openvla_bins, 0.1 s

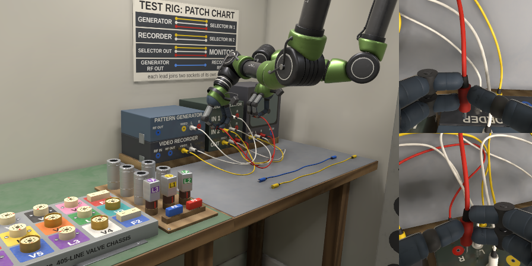R 217 -56 1456, -30 95 0, -65 -20 -74, 4, tips 0 -10 125, 12 11 129, -12 11 130. L 57 -11 1321, -6 97 23, -77 10 -63, 4, tips 0 10 127, 12 -11 130, -12 -11 130. Base. Camera 413, 3 -98 -21

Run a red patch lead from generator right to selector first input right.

123 129 134 127 127 128 0 128 128 128 128 128 128 128 128 128 123 129 134 128 129 128 0 128 128 128 128 128 128 128 128 128 128 128 128
